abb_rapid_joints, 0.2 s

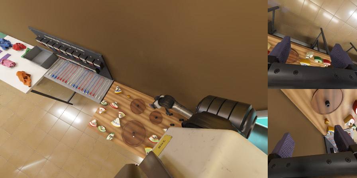R joints -43 19 2 133 11 -69 13, 204 -301 1135, 35 0 -94, 0 100 0, 94. L joints 20 95 -105 129 9 -36 28, 60 450 1154, 0 0 -100, 81 59 0, 94. Torso joints 755. Base. Head -45 68. Camera 200 -40 1879, 27 -27 -93, -71 -71 0
T_ROB_R: MoveAbsJ [-42.7,19.4,1.7,133.0,10.8,-69.1,12.9], vmax, fine, tool0;
T_ROB_R: g_MoveTo 94.0;
T_ROB_L: MoveAbsJ [20.0,94.6,-105.1,129.3,8.7,-35.6,27.8], vmax, fine, tool0;
T_ROB_L: g_MoveTo 94.0;
Set_torso [755.3];
Set_base [0.0,0.0,0.0];
Set_head [-44.9,67.8];

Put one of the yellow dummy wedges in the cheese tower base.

T_ROB_R: MoveAbsJ [-42.5,19.4,1.7,133.0,10.7,-69.2,12.9], vmax, fine, tool0;
Set_base [12.0,4.6,-6.4];
